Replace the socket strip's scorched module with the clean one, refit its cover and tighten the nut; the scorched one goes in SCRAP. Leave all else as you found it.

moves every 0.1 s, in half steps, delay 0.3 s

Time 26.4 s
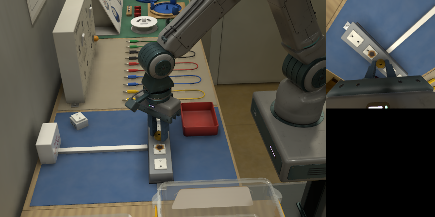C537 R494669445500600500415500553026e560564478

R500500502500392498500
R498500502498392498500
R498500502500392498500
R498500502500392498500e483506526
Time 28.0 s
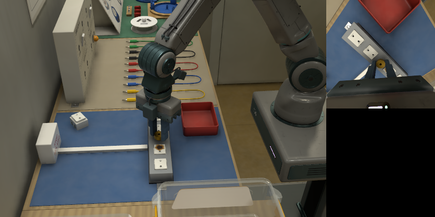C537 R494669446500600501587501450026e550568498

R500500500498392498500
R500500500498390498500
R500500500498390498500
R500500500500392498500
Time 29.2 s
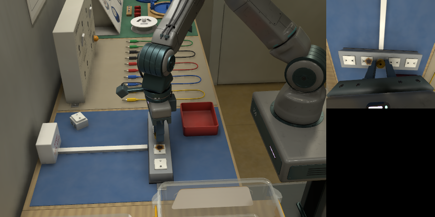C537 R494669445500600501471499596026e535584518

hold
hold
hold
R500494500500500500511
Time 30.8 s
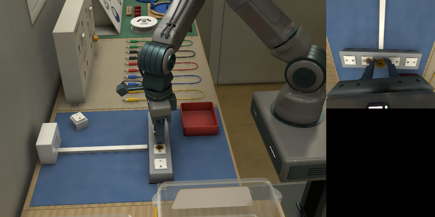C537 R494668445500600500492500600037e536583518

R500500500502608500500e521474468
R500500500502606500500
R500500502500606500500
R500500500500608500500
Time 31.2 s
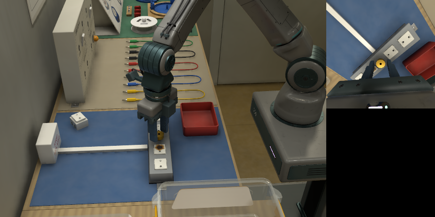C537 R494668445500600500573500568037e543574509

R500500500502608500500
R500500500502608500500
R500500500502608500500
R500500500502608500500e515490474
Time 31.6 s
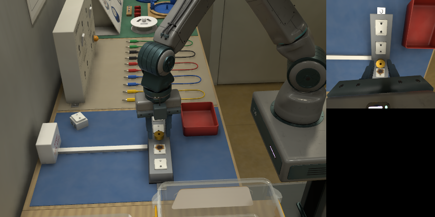C537 R494668445500600500600500506037e547571504

R500500500502608500500
R500500500500608500500
R500500500500606502500
R500500500502606502500
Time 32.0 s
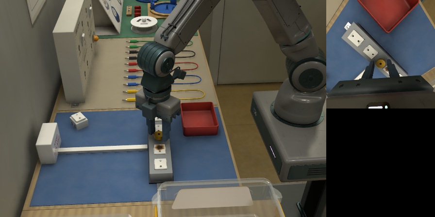C537 R494669445500600500574500433037e550568497

R500500500502608500500
R500500500502608500500
R500500500502608500500e508496482
R500500500500608502500
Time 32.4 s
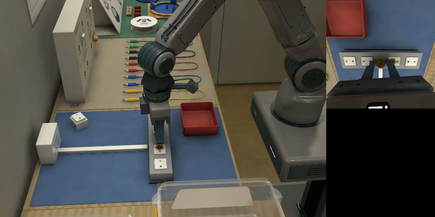C537 R494668445500600500505500400037e554566491

R500500500500608502500
R502500500502608500500
R500500500502608500500
R500500500502608502500
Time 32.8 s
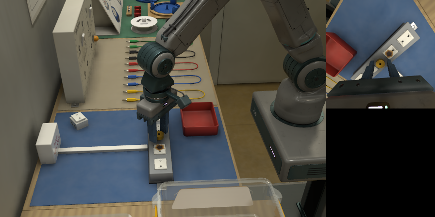C537 R494669445500600500432500427037e556565487

R500500500500608502500
R500500500500606502500
R500500502502608500500e506500486
R500500500502584500500
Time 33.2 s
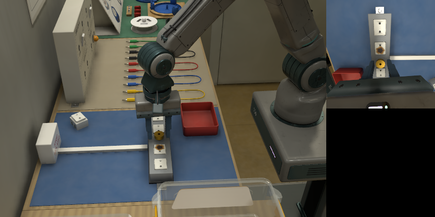C537 R494669445500600500400500507037e559564480

R500500500500542500500
R500500500
hold
hold
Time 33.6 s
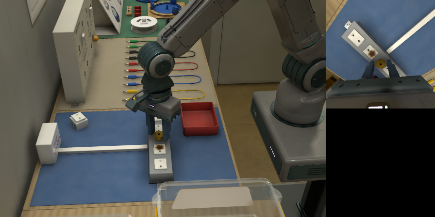C537 R494669445500600500420500561037e560564478

R500500500500500500463
hold
hold
hold
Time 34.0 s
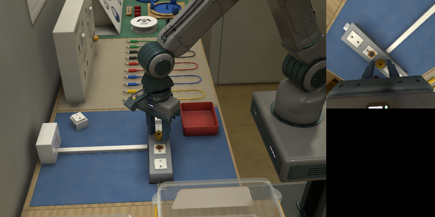C537 R494669445500600500421500561031e560564478

R500500500500476500500
R500500500500434500500
R500500500500404500500
R500500500498392500500
R500500500498392500500
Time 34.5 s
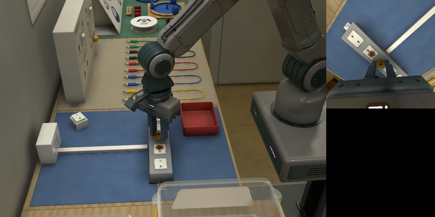C537 R494669445500600500417500556025e560564478

R500500500498392498500
R500500500498392498500
R500500500498392498500
R498500500498392498500e485506528
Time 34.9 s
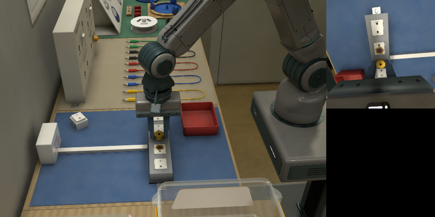C537 R494669445500600500401500485025e559564482

R498500500498392498500
R498500500498392500500
R498500500498392500500
R498500500498392500500
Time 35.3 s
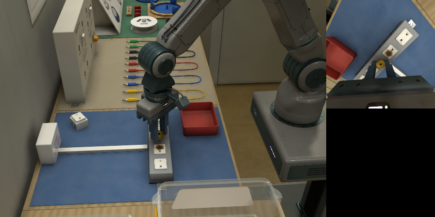C537 R494669445500600500441500419025e556565487

R498500500498392500500
R498500500498392500500e481508532
R498500500498392500500
R500500498498392498500
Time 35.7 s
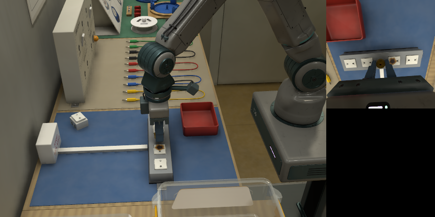C537 R494669445500600500526501404025e553566492

R500500498498392498500
R500500498498392498500
R500500498498392498500
R500500498498392498500e475522537
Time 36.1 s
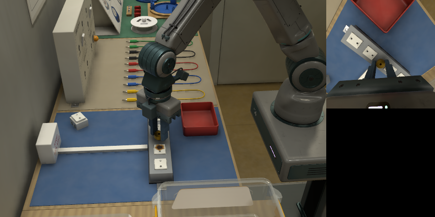C537 R494669446499600501582501443025e550568497

R500500498498392498500
R500500498498392496500
R500500500498392498500
R500500500498392498500
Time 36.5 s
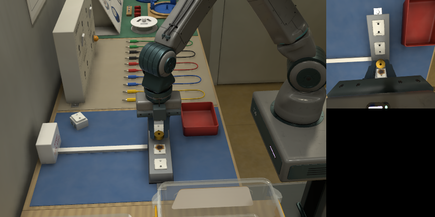C537 R494669446499600501598501518025e547571504

R500498500500392498500
R500498500500392500500e471534535
R502496500498392500500
R502496500498392498500
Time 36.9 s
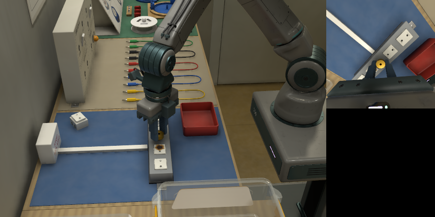C537 R494669446500600500547500588025e540577512

R502496500500392500500
R502494500498392500500
R502494500498392498500e473544529
R502494500498416500500
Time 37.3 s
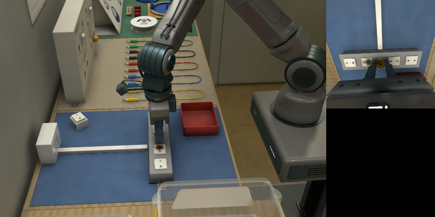C537 R494669445500600500470500596025e535585519

R502494500498458500500
hold
hold
R500494500500500498511
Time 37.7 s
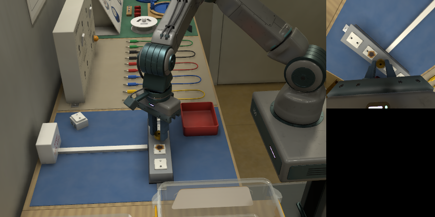C537 R494669445499600500420499560025e531591523

hold
hold
hold
R502500500500508500500
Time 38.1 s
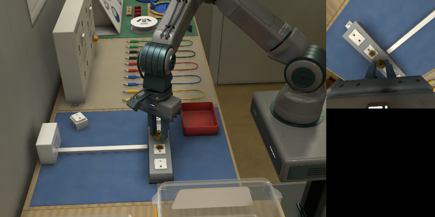C537 R494668445500600500417500555034e531591523

R502500500500546500500
R500500500500588500500
R500500500502608500500
R500500500502612500500e525462473
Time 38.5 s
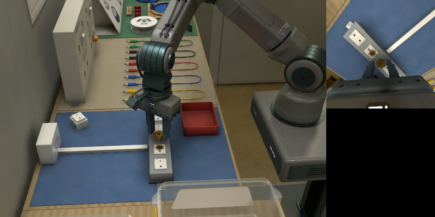C537 R494668445500600500418500557036e531591523

R500500500500612500500
R500500502500614500500
R502500500502612500500
R500500498502612500500
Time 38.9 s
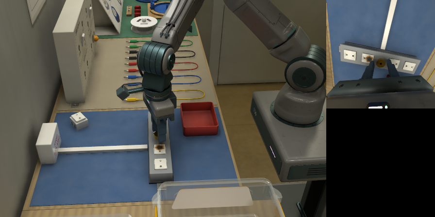C537 R494668445500600500486500599036e537582517

R500500500502612500500e525472467
R500498502502612500500
R500500500502612502500
R500500500502612502500
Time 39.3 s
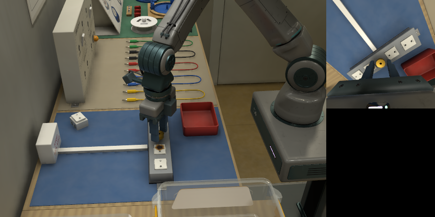C537 R494668445500600500555500584036e542576511

R500500500500612500500
R500500500500614500500e517486472
R500500500502614500500
R500500500502612500500
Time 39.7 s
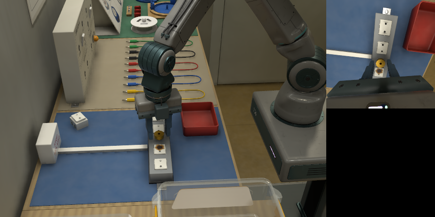C537 R494668445500600500600500506036e548569501

R500500500500612500500
R500500500500612500500
R500500500502612500500
R500500500502612500500
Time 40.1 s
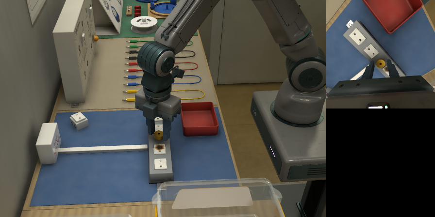C537 R494668445500600500578500438036e551568497

R500500500502612502500e512494480
R502500500502612502500
R502502500502612500500
R500500500500614500500
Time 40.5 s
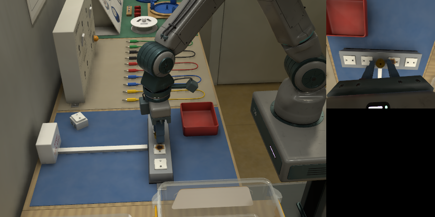C537 R494668445500600500508500400036e554566490

R498500500500614502500
R500500500502612502500
R500502500502612500500
R500500500500612500500
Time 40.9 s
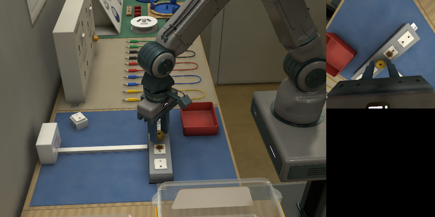C537 R494668445500600500424500435036e557564485

R500500502500612502500e508498486
R500500500502604502500
R500500500502566500500
R500500500500526500500
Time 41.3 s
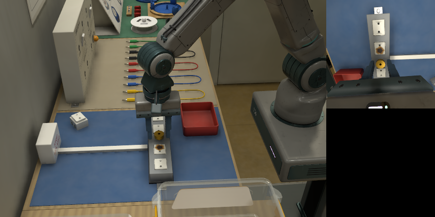C537 R494669445500600500400500501036e559564481

hold
hold
R500500500500498500463
hold
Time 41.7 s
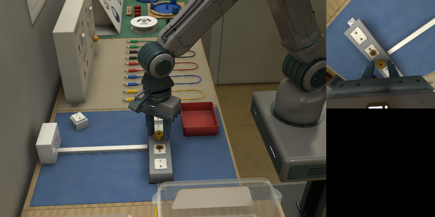C537 R494669445500600500413500549036e560564479

hold
hold
R500500500500492500500
R500500500500454500500
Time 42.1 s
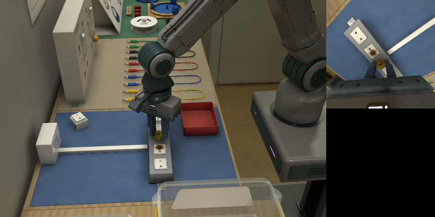C537 R494669445500600500413500549026e560564479

R500500500500414500500
R500500500500392498500
R500500500498388498500
R500500500498388498500
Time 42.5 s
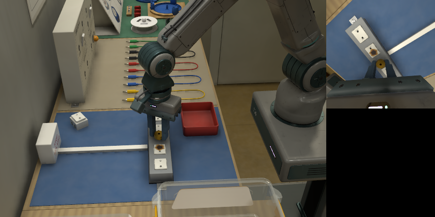C537 R494669445500600500407500537026e560564479

R500500500498388498500
R500500500498386498500
R500500500498386498500e483506528
R500500500500388498500
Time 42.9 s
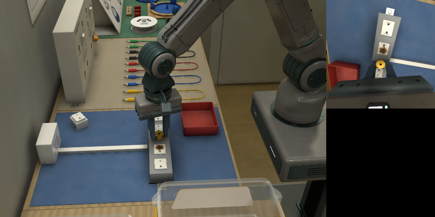C537 R494669445500600500409500459026e558564483

R500500500500388498500
R500500500498386498500
R500500500498386498500
R500500500498388500500e483510530
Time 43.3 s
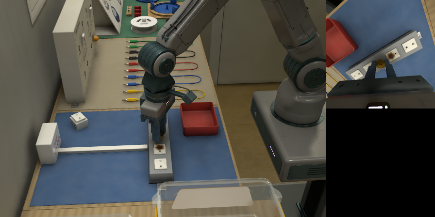C537 R494669445500600500469500405026e555565489

R500500500498388500500
R500500498498388498500
R500500498498388498500
R500500498498388498500
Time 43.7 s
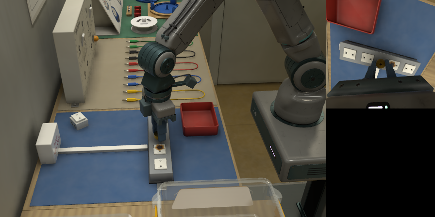C537 R494669445500600500558501418026e552567495

R500500498498386498500e475518537
R500500498498386498500
R500498498498388498500
R500498498498388498500
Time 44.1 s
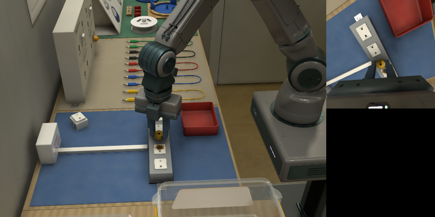C537 R494669446499600501597501477026e549569500

R500498498498388496500e471530539
R500498498498388498500
R500498498500388498500
R500496500500386500500
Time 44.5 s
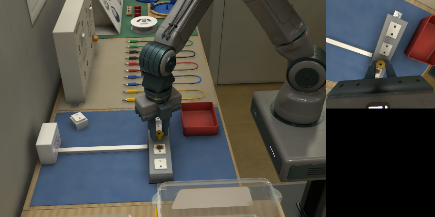C537 R494669446499600500583501556026e544573507

R500496500498386498500e471540537
R502494500498388498500
R502494500498388500500
R502492500498388500500e471542531
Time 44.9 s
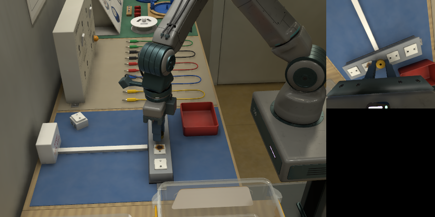C537 R494669445500600501504500600026e537582517

R502492500498394498500
R500498500500434498500
R500502500500476500500
hold
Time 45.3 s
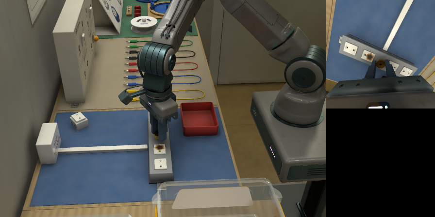C537 R494668445499600500437499578026e533588521

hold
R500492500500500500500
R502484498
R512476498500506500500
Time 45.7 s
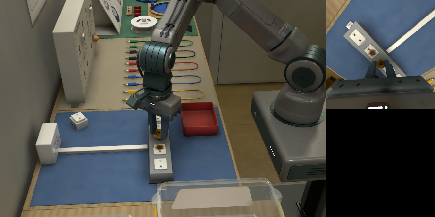C537 R494667446500600500417500556026e531591524

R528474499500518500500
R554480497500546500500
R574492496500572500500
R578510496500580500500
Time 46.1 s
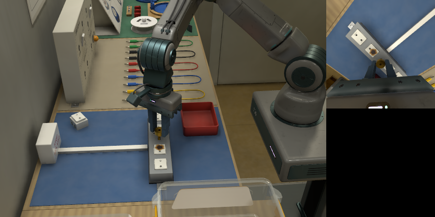C537 R495665445500600500418500557026e532590523

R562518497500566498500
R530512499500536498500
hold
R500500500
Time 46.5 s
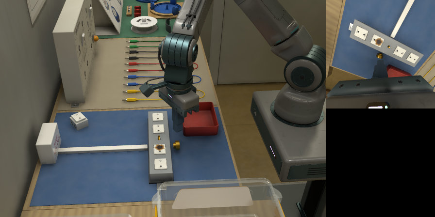C537 R511664444499600500456500590000e544576521

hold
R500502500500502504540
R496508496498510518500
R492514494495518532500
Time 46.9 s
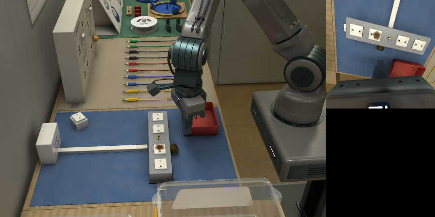C537 R513665444500600500465500594000e545576520

R490518492493522544500
R488520492491526550500
R490520492491528552500
R492518492493526550500e558462413
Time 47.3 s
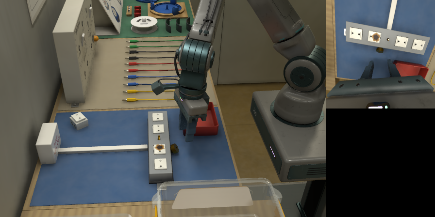C537 R512667444488599499471498596040e550571518

R492514492493522546500e526484433
R492512494493520538500
R494506496493514526500
R498502496496508516500
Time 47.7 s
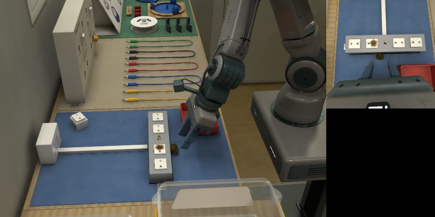C537 R510671442453588499491497600040e564560502

R500500500
R500500500
hold
hold
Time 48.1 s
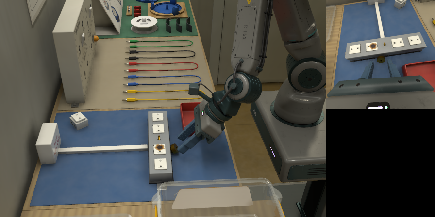C537 R509673441436577501502500600040e563561495

R494508502
R488518502
R484522504
R484518504
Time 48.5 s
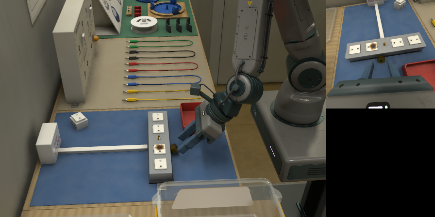C537 R508673441436577501502500600040e562561495

R490512502
R494508500
hold
hold
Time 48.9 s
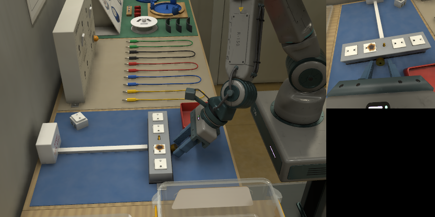C537 R505677442436577501502500600040e556564495

R500498500500500500460
hold
hold
hold
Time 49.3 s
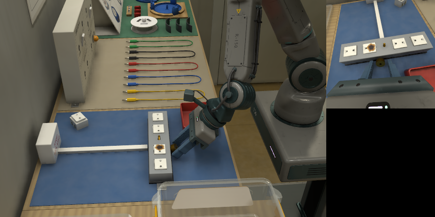C537 R505678442436577501502500600039e555565495

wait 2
R502494502
R504488502500502498500
R508484502498506482500
R510482502495510466500
R514482502491512458500e511494538
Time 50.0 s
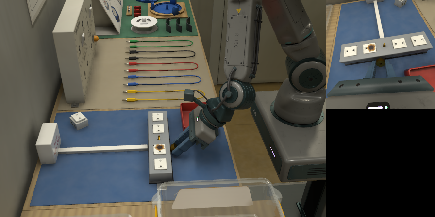C537 R505677442436577501502500600025e556564495

R516484502489514456500
R518490502489514454500
R520494502491512454500
R522496504491512454500
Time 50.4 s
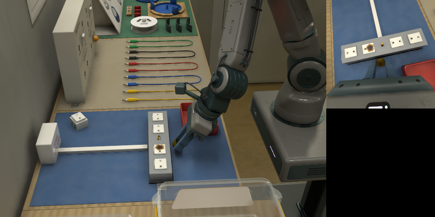C537 R507674442452588502509502600025e561562499

R522500504491514454500
R520506504491514456500
R518512504491514456500
R514516504491514456500
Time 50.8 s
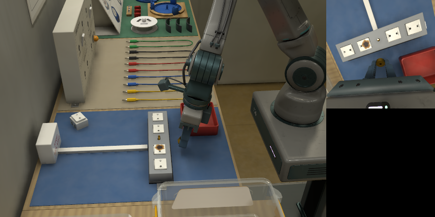C537 R511672443484599499520505598025e553567510

R508518502491512456500
R504520500493510466500
R502520500497506476500
R502516500498504488500
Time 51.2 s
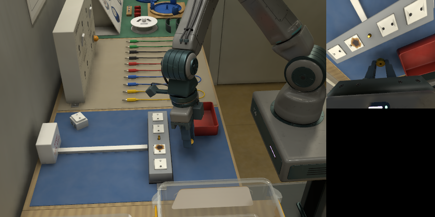C537 R515674444516598492531503595025e541578519

R500512500
hold
hold
R500506500500500500517
